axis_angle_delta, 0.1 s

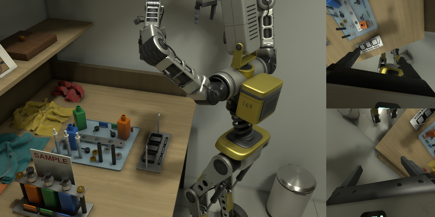R 381 -129 533, 0 0 -100, 0 100 0, 110. L 369 235 444, 0 0 -100, 0 -100 0, 110. Base. Camera -568 1070 977, 60 -58 -55, -68 -73 4

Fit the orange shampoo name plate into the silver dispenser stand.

right position: 0.2 0.1 -0.1
left position: 0.1 0.1 -0.1
base: 0.0 0.0 2.2
